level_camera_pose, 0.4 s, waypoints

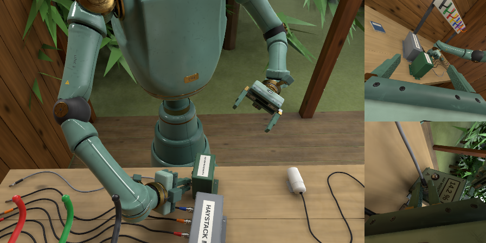R -18 645 415, 59 56 58, 12 -78 62, 14. L 194 500 556, -57 12 -81, -77 -41 48, 110. Base. Camera 694, -3 68 74, 100 5 0
R495661354559556558512422562014 L548625389443512419423459548110 B500500500

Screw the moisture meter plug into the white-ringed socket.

R495661354558563552514430570026
